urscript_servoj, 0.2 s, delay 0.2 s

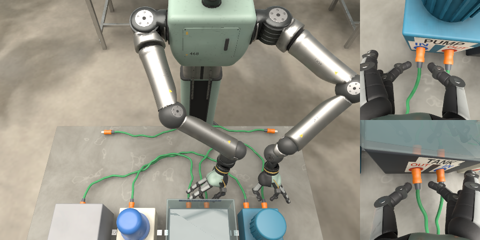R joints 70 -12 -114 61 -78 -47 -104, 581 14 87, 57 -33 -76, -2 -92 38, 35, tips 0 -27 144, 23 93 137, 0 25 146, -23 91 139. L joints 82 48 -124 103 -28 -37 -137, 579 263 91, 52 1 -85, 2 -100 0, 34, tips 0 26 144, 23 -89 139, 0 -26 146, -23 -89 139. Torso joints 896. Base. Camera 886 -91 1286, -50 -2 -86, -1 100 -1
servoj([1.2295, -0.2110, -1.9885, 1.0599, -1.3615, -0.8128, -1.8086]) # right
rq_move(185) # right
set_thumb([0.000, -0.027, 0.144]) # right
set_index([0.023, 0.093, 0.137]) # right
set_middle([0.000, 0.025, 0.146]) # right
set_ring([-0.023, 0.091, 0.139]) # right
servoj([1.4319, 0.8295, -2.1658, 1.7899, -0.4915, -0.6479, -2.3958]) # left
rq_move(186) # left
set_thumb([0.000, 0.026, 0.144]) # left
set_index([0.023, -0.089, 0.139]) # left
set_middle([0.000, -0.026, 0.146]) # left
set_ring([-0.023, -0.089, 0.139]) # left
set_torso([0.896])
set_base([0.000, 0.000, 0.0000])

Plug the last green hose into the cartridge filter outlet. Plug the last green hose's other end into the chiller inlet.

servoj([1.4554, -0.2004, -2.1804, 1.3815, -1.4710, -0.4757, -1.2760]) # right
rq_move(180) # right
set_thumb([0.000, -0.028, 0.145]) # right
set_index([0.023, 0.102, 0.130]) # right
set_middle([0.000, 0.026, 0.146]) # right
set_ring([-0.023, 0.100, 0.132]) # right
servoj([1.4768, 0.9303, -2.1113, 1.9756, -0.7786, -0.7844, -2.0392]) # left
rq_move(182) # left
set_thumb([0.000, 0.027, 0.144]) # left
set_index([0.023, -0.102, 0.130]) # left
set_middle([0.000, -0.026, 0.147]) # left
set_ring([-0.023, -0.102, 0.129]) # left
set_base([0.000, 0.000, 0.0001])
